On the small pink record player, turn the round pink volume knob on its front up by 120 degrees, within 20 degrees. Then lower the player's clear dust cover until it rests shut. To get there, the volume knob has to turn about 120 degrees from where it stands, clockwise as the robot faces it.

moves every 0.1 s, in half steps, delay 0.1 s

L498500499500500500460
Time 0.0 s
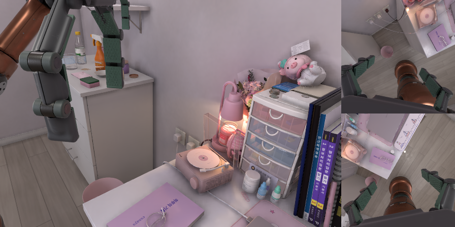C527 R476531314500600500488500401138e397491282 L460523435500600500488500401138e393498477

L510504487498498499460
L525510469494492498460e526508489
R498498499 L547524446491486496460e540512481
L564542426487482495460e554520478
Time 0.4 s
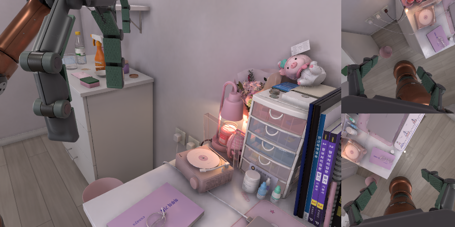C527 R476531314500600500488500401138e397491282 L462523432500600499490499400120e394498476

L575560414485478494460e555520476
L577572410483476493460e549520479
L574582411481476493460e542518480
L571588414481476493460e536518484
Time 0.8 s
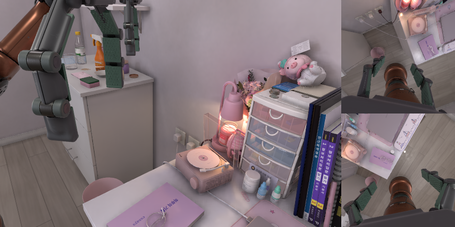C527 R476531314500600500488500401138e397491282 L474533419504600491502491400083e403501472

L569592418481476493462e536520486
L566596421481476493500e535522488
L565598423481476493500e535524488
L563602424481476493500e535526488
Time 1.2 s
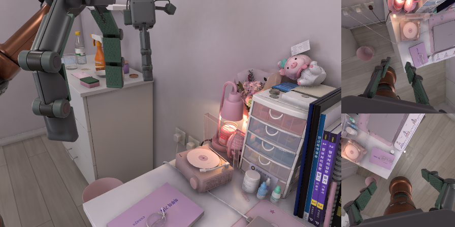C527 R476531314500600500488500401138e397491282 L485548405509598483515482403047e409504469

L562604426481476493500e533526487
L559606429481474493500e534526485
L558608430481474493500e534528485
L558610430481476493500e537530482
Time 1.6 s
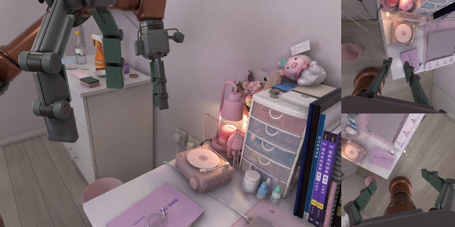C527 R476531314500600500488500401138e397491282 L495565393515596475527472408041e415508466

L557612432481476493500e538532481
L554612433481476493500e537532478
L547608441481476493500e537532478
L541596450483480493500e529528481
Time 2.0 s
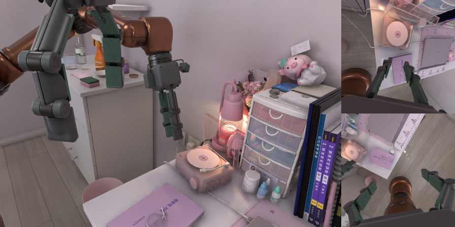C527 R476531314500600500488500401138e397491282 L504583383521593469538463416041e422512462

L531578461488484493500
L523558470
L514540482
L506522490
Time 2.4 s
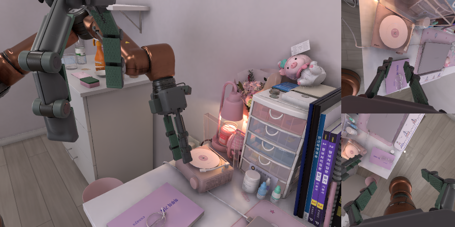C527 R476531314500600500488500401138e397491282 L510595376527590465544456422041e427517459

L502512494
hold
hold
hold
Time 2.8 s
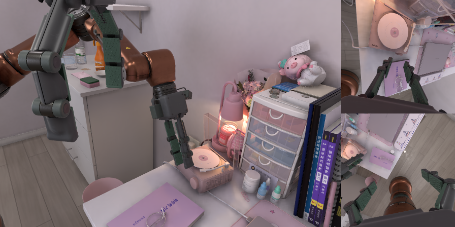C527 R476531314500600500488500401138e397491282 L510597375527590465544456422041e428518458

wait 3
L499496502
hold
hold
L498498499
hold
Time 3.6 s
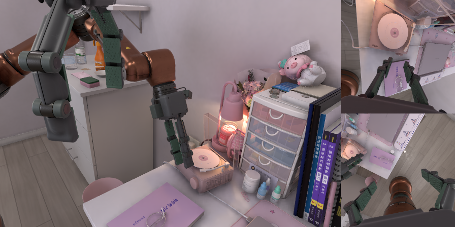C527 R476531314500600500488500401138e397491282 L510597375527590465544456422041e428518458

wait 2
L509514495
L516532491
L524552484499498502500
L527560481
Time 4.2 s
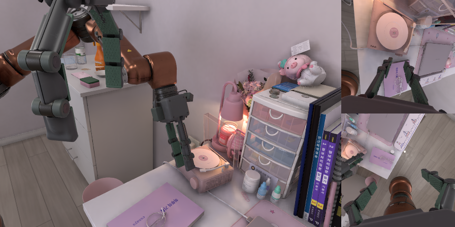C527 R476531314500600500488500401138e397491282 L512600374527590465544456422041e429519457

L523558479
L518548481e522520472
L511534487
L507522492
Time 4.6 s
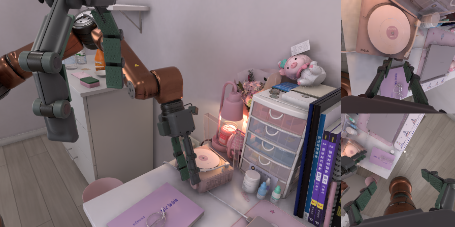C527 R476531314500600500488500401138e397491282 L515609371527590465545456422041e433523452

L504512495
hold
hold
hold
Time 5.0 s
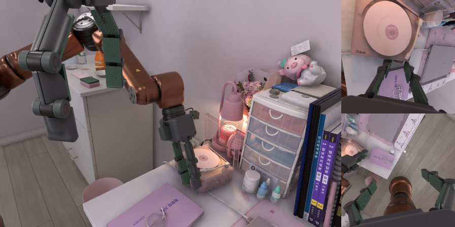C527 R476531314500600500488500401138e397491282 L516611370527590465545456422041e434524450

L500500500
hold
hold
L498500499500500500484
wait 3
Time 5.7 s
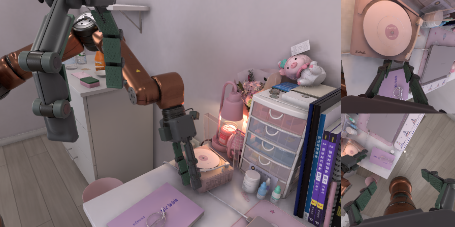C527 R476531314500600500488500401138e397492282 L516612370527590465545456422037e435525450

L500498500
hold
L500498500507500503500
L501498498520502510490
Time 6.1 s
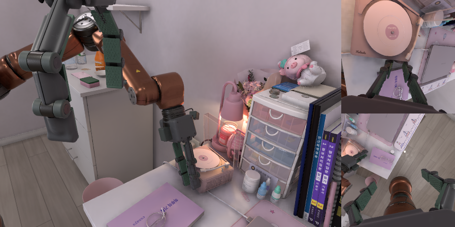C527 R476531314500600500488500401138e397492282 L516612370527590465545456422032e435525450

L501496496532502517500
L502496494541502523500
L503496493544502524500
L503498493544502524500
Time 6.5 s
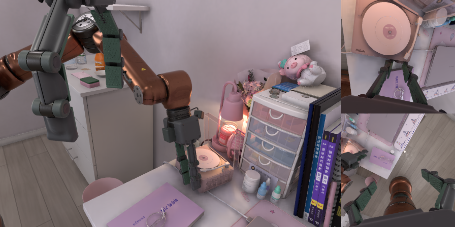C527 R476531314500600500488500401138e397491282 L517611370519595477548471417032e438525441

L503498493547502523500
L503498493547502523500
L503500493545502522500
L503498493541504521500
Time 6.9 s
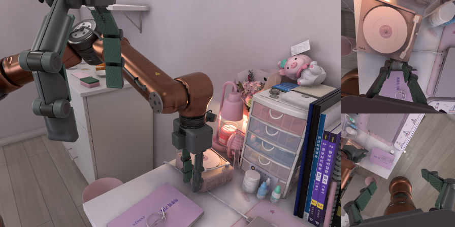C527 R476531314500600500488500401138e397491282 L517611369505600502549499413032e442530419

L500500494534504518500
L497500497523502511500
hold
hold
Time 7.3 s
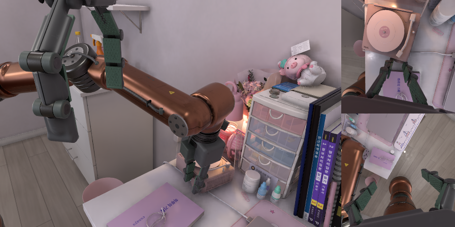C527 R476531314500600500488500401138e397492282 L518611368495597522547522415032e442543396

hold
hold
L500498500500500500510
hold
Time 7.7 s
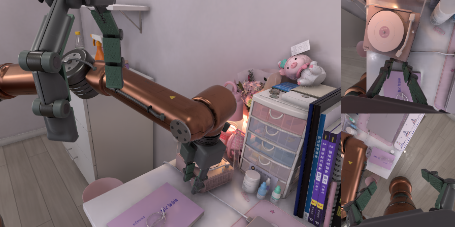C527 R476531314500600500488500401138e397491282 L518611368494597524547524415031e442545394

hold
L498500499
hold
L502498501493500495500
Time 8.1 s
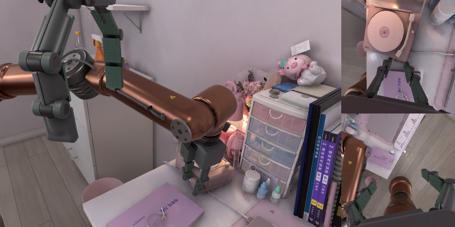C527 R476531314500600500488500401138e397492282 L518611368494597524547524415042e442545393

L501498503483500489500e504436577
L500496506470498484500
L494496509461498480500
L493498508455498478500
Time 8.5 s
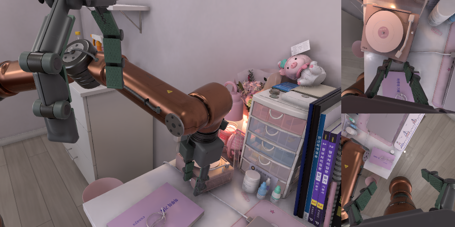C527 R476531314500600500488500401138e397491282 L518611368498598517548516414042e442538403

L491500505454498475500
R500500500 L491498505452498474500e472448646
L491498505452500474500
L493498506454500475500
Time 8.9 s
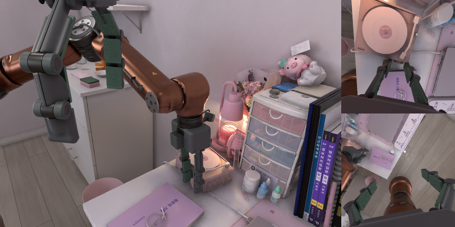C527 R476531314500600500488500401138e397491282 L517612369512599493549488414042e440526427

L493500506455500478500
L494498504462500481500
L495498502475500488500
hold
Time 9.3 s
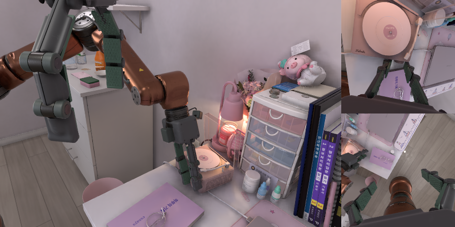C527 R476531314500600500488500401138e397492282 L517612370525592470546462420042e435523446

hold
hold
hold
L500498500500500500483
hold
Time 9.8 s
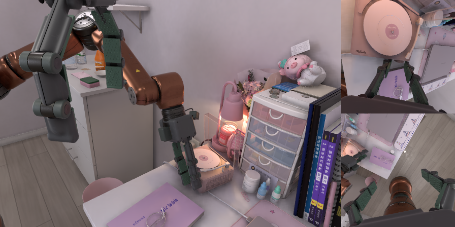C527 R476531314500600500488500401138e397492282 L516612370527590465545456422042e434524450

hold
hold
hold
hold
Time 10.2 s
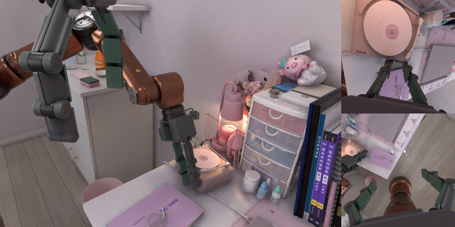C527 R476531314500600500488500401138e397492282 L516612370527590465545456422032e434524450

L500498500502500501500
L501498498510500506490
L501498496523500513500
L502498494536500518500
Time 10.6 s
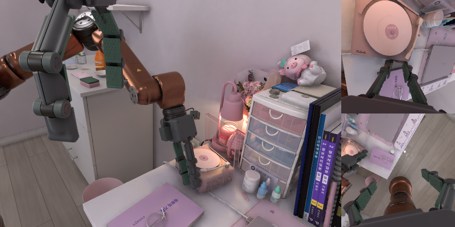C527 R476531314500600500488500401138e397492282 L516612370525591467546459421032e435524449

L502498494542502523500e529506384
L502498494546502525500
L503498493546502525500
L503500493546502525500
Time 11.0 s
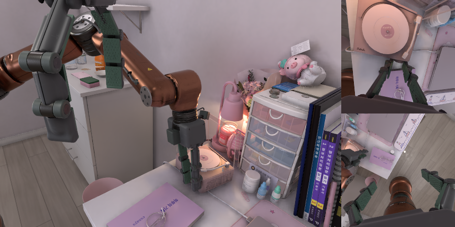C527 R476531314500600500488500401138e397492282 L517611370513599489549484414032e439525433

L503500493546504525500
L502500494543504521500
L503500493539504520500
L500500496531502514500
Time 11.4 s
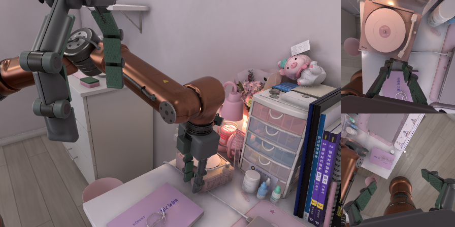C527 R476531314500600500488500401138e397492282 L518611369499599513549512413032e442534409

hold
L496500499509502504500
hold
hold
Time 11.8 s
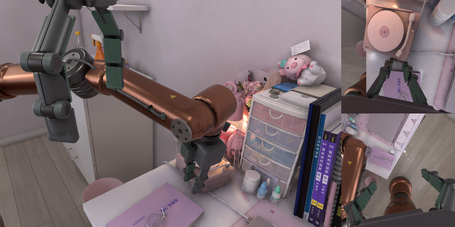C527 R476531314500600500488500401138e397492282 L518611368494597523547524415032e442544393

hold
L498500499500500500510
hold
hold
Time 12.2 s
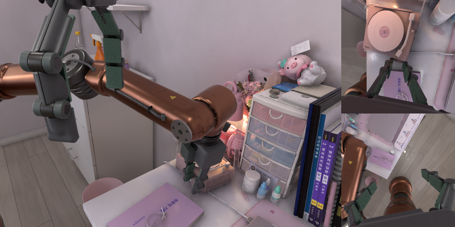C527 R476531314500600500488500401138e397492282 L518611368494597524547524415034e442545393

hold
L502498501498500499500
L501496503490500494500
L500498504479500487500e501422595
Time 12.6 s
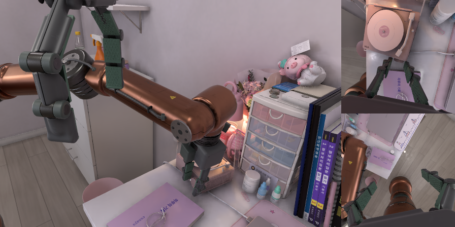C527 R476531314500600500488500401138e397492282 L518611368494597523547523415042e442545393

L497496507469498481500
L493496508459498477500
L491498507455498478500
L493500508453498477500
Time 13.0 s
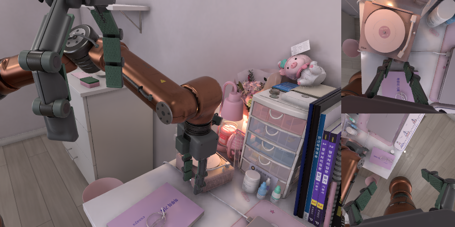C527 R476531314500600500488500401138e397491282 L518611369504600507549504413042e442532410

L493500506451498476500
L493498506452500474500e468464634
L493500506454500475500e470476619
L494500504456500476500e469488610
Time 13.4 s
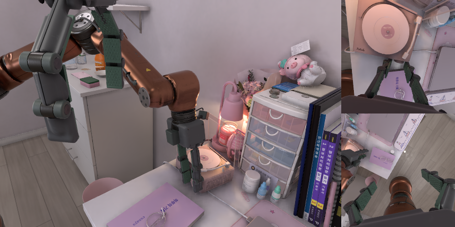C527 R476531314500600500488500401138e397491282 L517612370518597482548475416042e438524433

L495500502466500482500
hold
L497498501491500496500
hold
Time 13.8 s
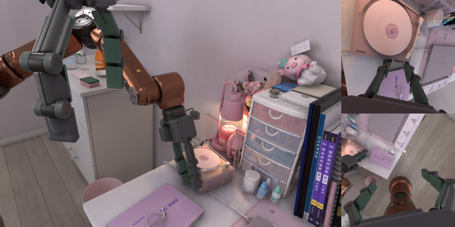C527 R476531314500600500488500401138e397491282 L516612370527590465545457422042e434522447

hold
hold
hold
L500500500500500500483
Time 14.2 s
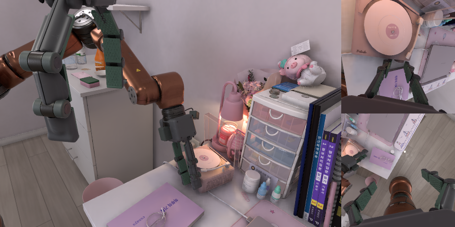C527 R476531314500600500488500401138e397491282 L516612371527590465545456422042e434522449

hold
hold
hold
hold
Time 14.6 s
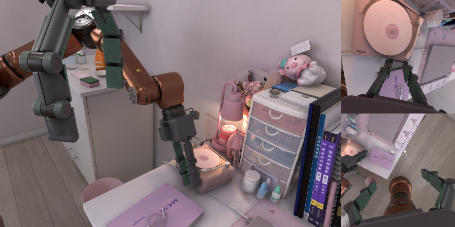C527 R476531314500600500488500401138e397491282 L516612371527590465545456422032e434522449

hold
hold
L501498498509500506490
L501498496521500513500
L502498494534500518500
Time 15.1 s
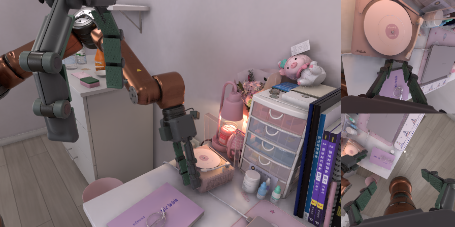C527 R476531314500600500488500401138e397491282 L516612371526591466545458422032e434522448

L502498494542502523500
L502498494544502524500
L503498493546502525500
L503500493546502525500
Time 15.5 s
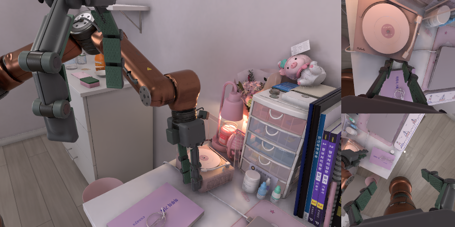C527 R476531314500600500488500401138e397491282 L517611369512599490549486414032e440525428

L502500494546502525500
L502500494543502521500
L505500493541504521500
L500502496532502517500
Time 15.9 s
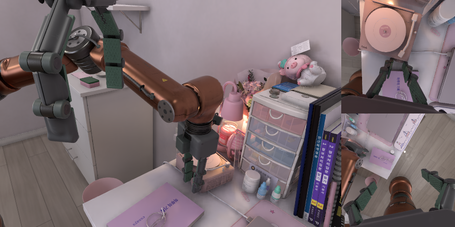C527 R476531314500600500488500401138e397491282 L518611369499599512549511413032e442533410

L497502497522502511500
hold
hold
hold
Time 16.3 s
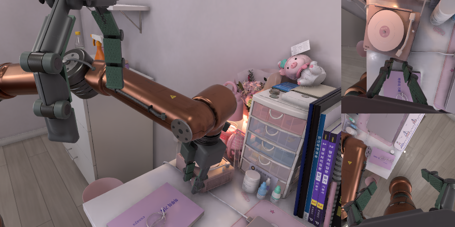C527 R476531314500600500488500401138e397491282 L518611368494597524547524415032e442544393

hold
L500500500500500500510
hold
hold
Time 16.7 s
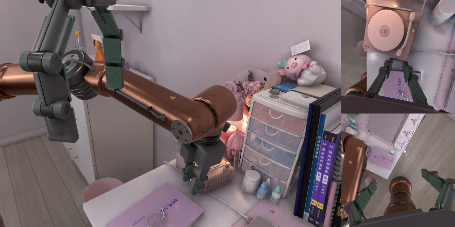C527 R476531314500600500488500401138e397491282 L517611368493597524547524415037e442545392

hold
L499496502
L499474497493500495500
L497446492486500492500
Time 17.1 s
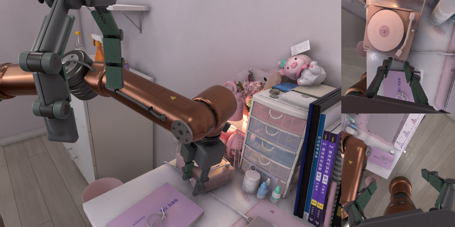C527 R476531314500600500488500401138e397491282 L518611368494597524547524415042e442545392

L491408496480500486500
L486382503481500482500e478376594
L490370524487500480500e471380590
L500370543493500480500e466400575
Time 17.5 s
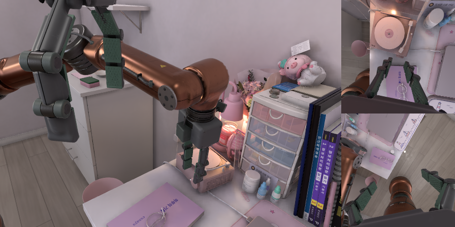C527 R476531314500600500488500401138e397491282 L517597368502599515548512413042e440531404

L515378566499500480500e469424567
L528390582501500481500e474442561
L541404596502500479500e479454558
L552416602502500479500
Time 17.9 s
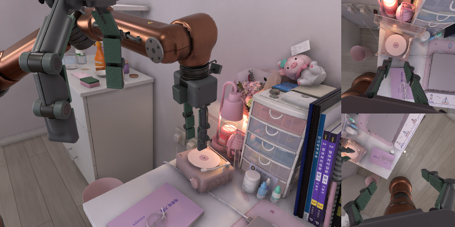C527 R476531314500600500488500401138e397491282 L519578378513598514549506413042e435517415

L567436606504500480500
L579454605504500480500
L582478593502500484500
L576494575503500488500
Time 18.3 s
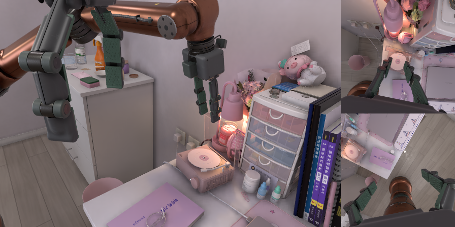C527 R476531314500600500488500401138e397491282 L530568395523596515549501413042e434514423

L557504551
L542508530
L524506516
hold
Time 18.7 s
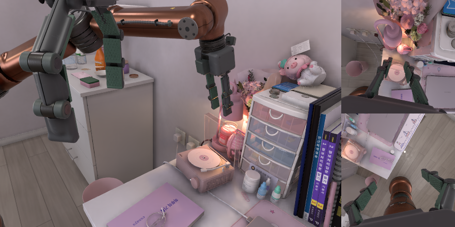C527 R476531314500600500488500401138e397491282 L539568403527595515549500413042e437520422

L503500503501500498500
hold
hold
hold
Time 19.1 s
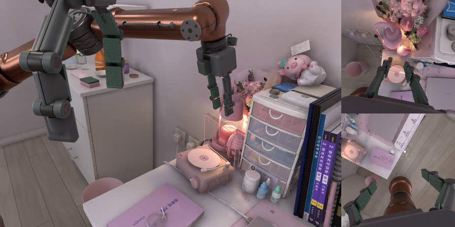C527 R476531314500600500488500401138e397491282 L540569404527595516549500413042e438522421

L502510501
L502524501
L498538499e497498518
L490544494
L470534484
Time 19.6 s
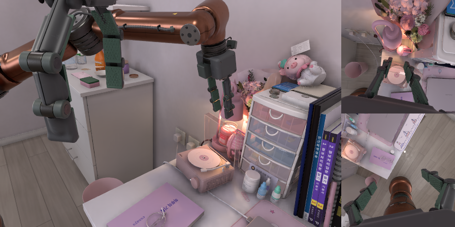C527 R476531314500600500488500401138e397491282 L541572404528595516549500413042e438522422

L452522474
L442516468
L438520467
L438526467e475464531
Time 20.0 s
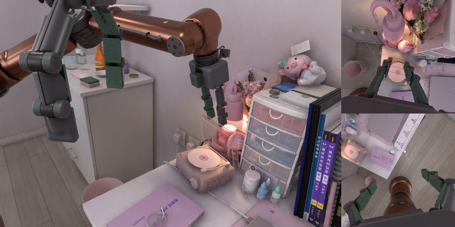C527 R476531314500600500488500401138e397491282 L535577400528595516549500413042e435517428

L440532467
L443538471
L449546471
L454554475
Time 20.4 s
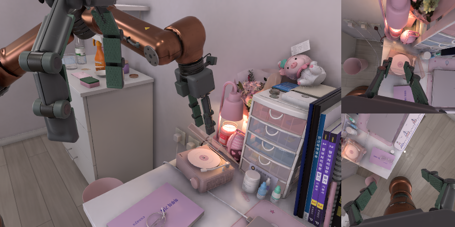C527 R476531314500600500488500401138e397491282 L525582395528595516549500413042e432512433

L461556478
L468554483
L475550486e500504504
L482544491e501504503
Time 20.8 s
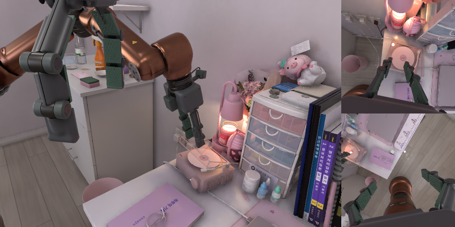C527 R476531314500600500488500401138e397491282 L519590391528595516549500413042e431511436

L488536493e503504499
L491526496e501504503
L494518498e502504501
L496516499e502504501
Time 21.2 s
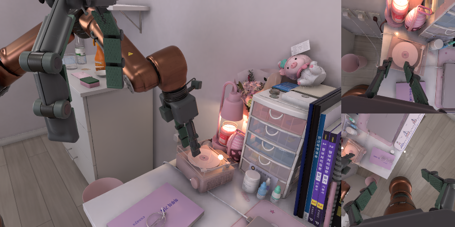C527 R476531314500600500488500401138e397491282 L516597390528595516549500413042e431512436

L498514499e503504499
L498518499e503504499
L498520499
hold
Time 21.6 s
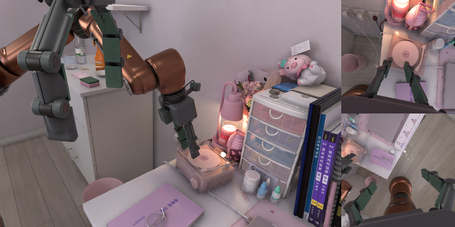C527 R476531314500600500488500401138e397491282 L516598390528595516549500413042e432512436

hold
hold
hold
L498490499500502500540
